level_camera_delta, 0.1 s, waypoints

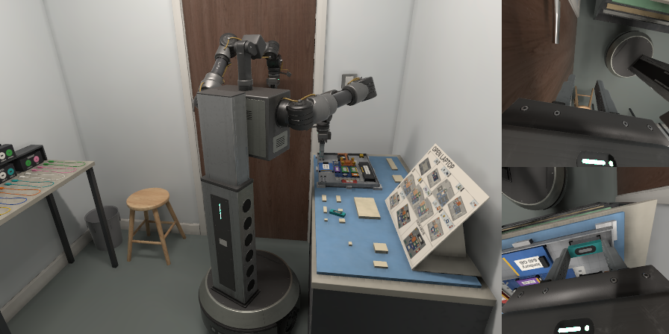R 365 647 1641, 0 100 0, 16 0 99, 59. L 123 386 1886, 0 100 1, -25 1 -97, 38. Base. Camera 1509, -2 40 92, 100 4 0

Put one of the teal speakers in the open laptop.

R502516500500501500495 L499499501501501500500 B500500500
